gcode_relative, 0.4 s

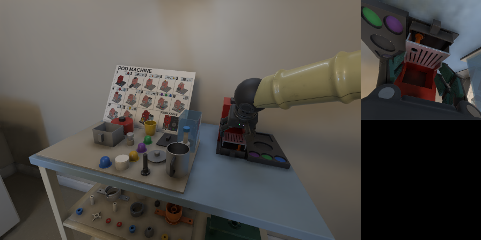R 865 -334 83, 67 -2 -75, 3 100 0, 81. Camera 279 -238 341, 91 18 -38, 22 -97 7

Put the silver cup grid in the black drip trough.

G91 G1 X0.2 Y1.2 Z-8.8 A-0.3 B0.4 C0.0 S70.9
